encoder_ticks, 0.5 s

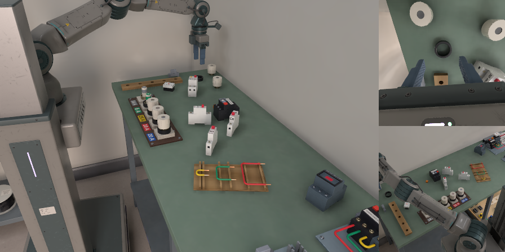R joints 50 68 -47 47 44 78 -2, 338 -639 900, 1 0 -100, -99 -15 -1, 62. Torso joints 504. Base. Camera -997 -292 1378, 83 -19 -52, -22 -98 0
2618,2823,1512,2587,2554,2930,2024,62,504,0,0,2048

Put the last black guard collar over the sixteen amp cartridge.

2614,2856,1535,2627,2562,2863,2006,62,504,0,0,2048
